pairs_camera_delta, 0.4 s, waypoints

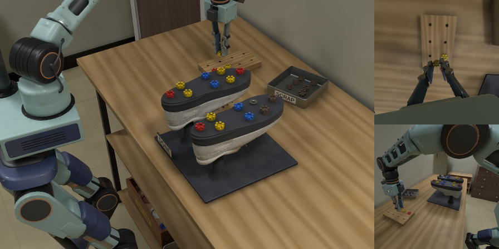R 119 -263 1874, 6 78 62, 71 41 -58, 22. Base. Camera 1044, -6 -79 -62

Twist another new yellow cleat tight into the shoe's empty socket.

position x=+12 y=+6 z=-146 rotation rx=-0.5 ry=-6.4 rz=-4.7 grip=-22 | base forward=+0 left=+0 turn_left=+0.0
